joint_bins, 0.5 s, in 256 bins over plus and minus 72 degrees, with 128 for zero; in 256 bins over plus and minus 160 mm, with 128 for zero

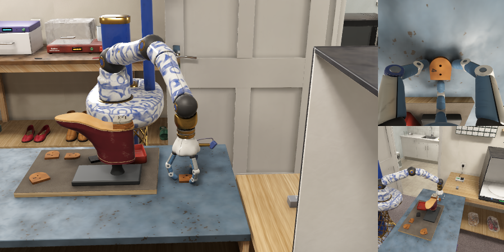R joints -36 66 -18 57 19 60 49, 607 284 14, 0 0 -100, 86 -52 0, 55, tips 0 -36 145, 29 17 145, -32 18 145. Torso joints 588. Base. Camera 1903 213 721, -93 6 -37, 6 100 0

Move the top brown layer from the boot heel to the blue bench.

128 126 128 129 128 129 128 102 128 129 128 128 128 128 128 128 128 128 128 128 128
